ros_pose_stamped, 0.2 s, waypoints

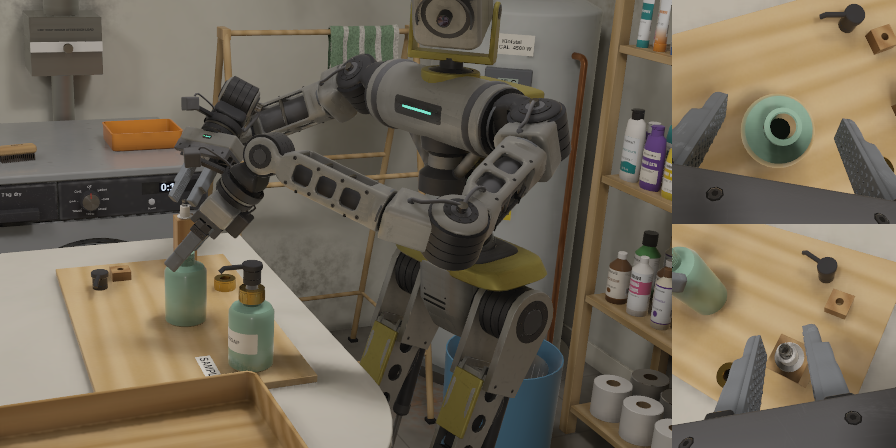R 464 -178 153, 66 26 -70, 36 -93 0, 30. L 557 -8 125, 41 -46 -79, -75 -66 0, 85. Base. Camera 1234 1238 653, -58 -75 -32, -80 60 4
right_pose: {position: {x: 0.4641, y: -0.1783, z: 0.1532}, orientation: {x: -0.908, y: -0.169, z: -0.378, w: 0.071}}
right_gripper: {position: 0.0300}
left_pose: {position: {x: 0.5568, y: -0.0078, z: 0.1251}, orientation: {x: 0.862, y: -0.388, z: 0.297, w: 0.132}}
left_gripper: {position: 0.0850}
base: {forward: 0.0000, left: 0.0000, turn_left: 0.000}

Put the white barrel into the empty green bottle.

right_pose: {position: {x: 0.4640, y: -0.1782, z: 0.1533}, orientation: {x: -0.908, y: -0.169, z: -0.378, w: 0.071}}
left_pose: {position: {x: 0.5573, y: -0.0086, z: 0.1230}, orientation: {x: 0.861, y: -0.387, z: 0.301, w: 0.135}}
base: {forward: 0.0000, left: 0.0001, turn_left: 0.000}
